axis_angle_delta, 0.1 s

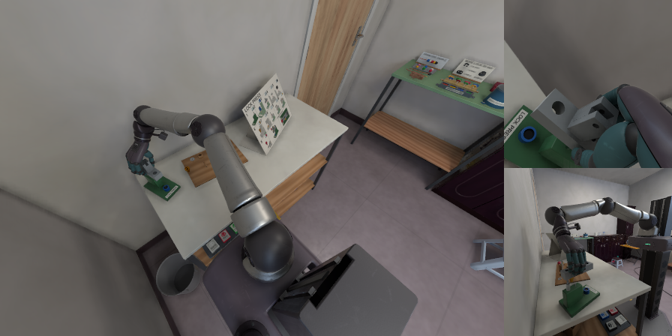R 668 147 151, 3 3 -100, -38 93 2, 31, tips 16 23 124, 20 70 126, 4 69 125, -13 67 121, -28 65 109. Base. Camera 1 106 803, 46 -39 -80, -65 -76 0

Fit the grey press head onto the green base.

position: 0.1 0.0 -0.1; rotation: -0.03 -0.35 0.94 0.7; gripper: 1.6; thumb: 0.3 4.2 -1.9; index: 0.0 -2.4 -0.8; middle: 0.0 -1.2 -0.5; ring: 0.0 -0.6 -0.2; little: 0.1 0.1 0.0
